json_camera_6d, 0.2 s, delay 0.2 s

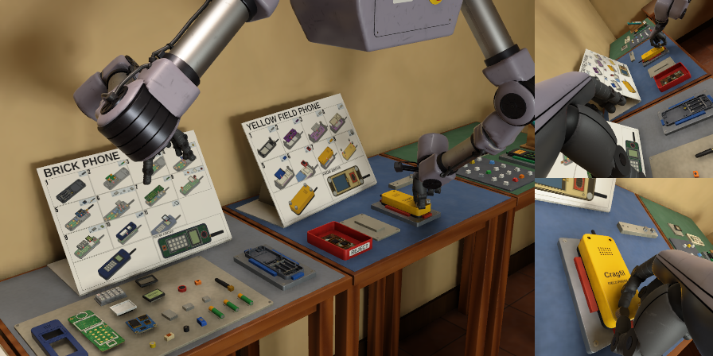R 409 77 1771, 3 93 36, 16 -36 92, 2, tips 16 34 108, 22 57 109, 5 45 63, -12 43 56, -28 40 51. L -209 -24 1386, 16 88 45, -64 45 -63, 96, tips 15 12 123, 26 -105 124, 5 -106 125, -16 -106 122, -40 -102 103. Base. Camera 767, -3 -93 -36
{"right": {"position": [0.409, 0.077, 1.771], "rotation": [-0.987, -0.030, 0.156, 0.156, -0.365, 0.918], "gripper": 0.002, "thumb": [0.016, 0.034, 0.108], "index": [0.022, 0.057, 0.109], "middle": [0.005, 0.045, 0.063], "ring": [-0.012, 0.043, 0.056], "little": [-0.028, 0.040, 0.051]}, "left": {"position": [-0.209, -0.024, 1.386], "rotation": [0.752, 0.187, -0.632, -0.639, 0.446, -0.627], "gripper": 0.096, "thumb": [0.015, 0.012, 0.123], "index": [0.026, -0.105, 0.124], "middle": [0.005, -0.106, 0.125], "ring": [-0.016, -0.106, 0.122], "little": [-0.040, -0.102, 0.103]}, "base": [0.000, 0.000, 0.000]}

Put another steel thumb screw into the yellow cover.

{"right": {"position": [0.409, 0.077, 1.771], "rotation": [-0.987, -0.030, 0.156, 0.156, -0.364, 0.918], "gripper": 0.005, "thumb": [0.015, 0.032, 0.107], "index": [0.022, 0.059, 0.110], "middle": [0.005, 0.045, 0.062], "ring": [-0.012, 0.043, 0.056], "little": [-0.027, 0.040, 0.051]}, "left": {"position": [-0.209, -0.024, 1.386], "rotation": [0.752, 0.187, -0.632, -0.639, 0.446, -0.627], "gripper": 0.096, "thumb": [0.015, 0.012, 0.123], "index": [0.026, -0.105, 0.124], "middle": [0.005, -0.106, 0.125], "ring": [-0.016, -0.106, 0.122], "little": [-0.040, -0.102, 0.103]}, "base": [0.000, 0.000, 0.000]}
